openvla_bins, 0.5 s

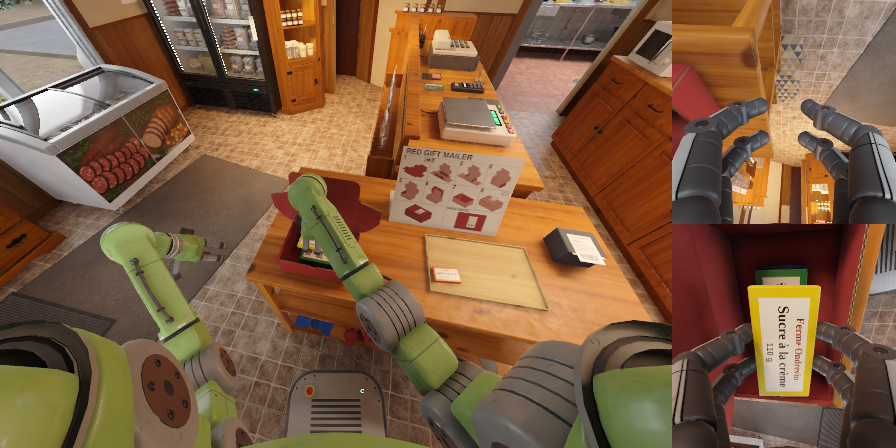R -59 58 735, 2 52 85, -22 84 -50, 52, tips 18 -33 146, 18 35 146, -18 34 146, -18 -34 146. L -380 80 698, 15 17 97, -97 -15 18, 30, tips 18 23 147, 18 -23 147, -18 -23 147, -18 23 147. Base. Head 0 52. Camera 1599, 0 -62 -79

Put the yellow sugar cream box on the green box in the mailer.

131 156 177 107 124 131 76 128 128 128 128 128 128 128 128 128 128 128 128 128 128 129 128 128 128 60 128 128 128 128 128 128 128 128 128 128 128 128 128 128 128 128 128
